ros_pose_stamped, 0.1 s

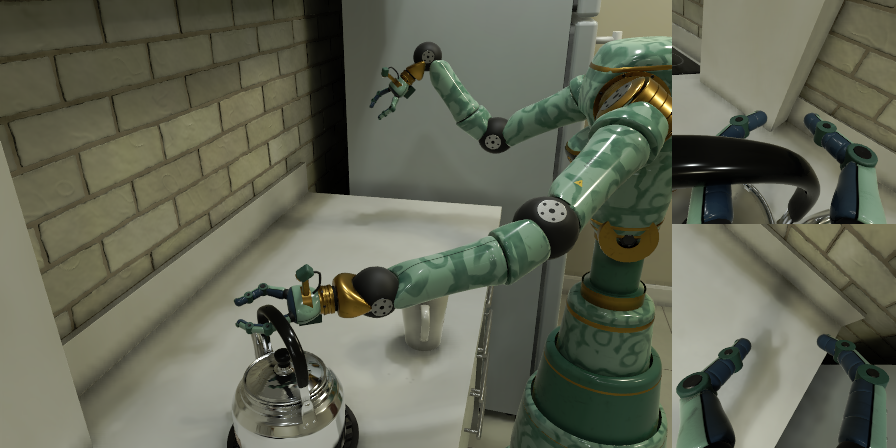R 555 -167 299, 67 21 -71, 58 -74 34, 44, tips 0 -28 96, 0 27 96. L 518 608 202, 86 50 -2, 48 -82 29, 24, tips 0 19 97, 0 -16 97. Camera 199 1107 565, 32 -86 -39, -94 -33 -5
right_pose: {position: {x: 0.5550, y: -0.1675, z: 0.2990}, orientation: {x: 0.851, y: 0.360, z: 0.381, w: 0.037}}
right_gripper: {position: 0.0439}
right_thumb: {thumb_x: 0.0000, thumb_y: -0.0278, thumb_z: 0.0961}
right_index: {index_x: 0.0000, index_y: 0.0271, index_z: 0.0965}
left_pose: {position: {x: 0.5179, y: 0.6084, z: 0.2024}, orientation: {x: -0.653, y: -0.285, z: -0.697, w: 0.080}}
left_gripper: {position: 0.0243}
left_thumb: {thumb_x: 0.0000, thumb_y: 0.0188, thumb_z: 0.0969}
left_index: {index_x: 0.0000, index_y: -0.0164, index_z: 0.0968}

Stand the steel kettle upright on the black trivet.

right_pose: {position: {x: 0.5542, y: -0.1677, z: 0.2994}, orientation: {x: 0.851, y: 0.360, z: 0.381, w: 0.037}}
right_gripper: {position: 0.0443}
right_thumb: {thumb_x: 0.0000, thumb_y: -0.0279, thumb_z: 0.0961}
right_index: {index_x: 0.0000, index_y: 0.0273, index_z: 0.0965}
left_pose: {position: {x: 0.5144, y: 0.6094, z: 0.2029}, orientation: {x: -0.632, y: -0.313, z: -0.707, w: 0.047}}
left_gripper: {position: 0.0560}
left_thumb: {thumb_x: 0.0000, thumb_y: 0.0295, thumb_z: 0.0964}
left_index: {index_x: 0.0000, index_y: -0.0384, index_z: 0.0948}
